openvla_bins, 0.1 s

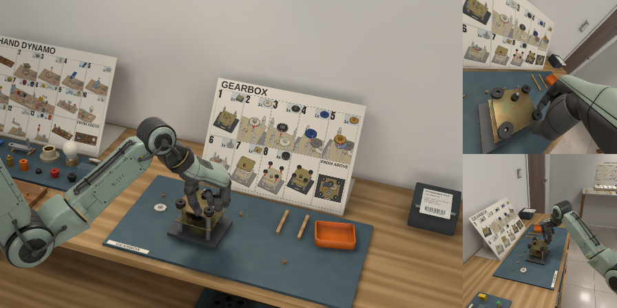R -56 129 1612, -3 84 54, 96 -14 26, 16, tips 20 32 149, 21 81 150, 8 53 89, -14 48 80. Camera 1944, 4 -85 -53

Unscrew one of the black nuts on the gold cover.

128 128 128 128 153 144 36 128 128 128 128 128 128 128 128 128 128 128 128
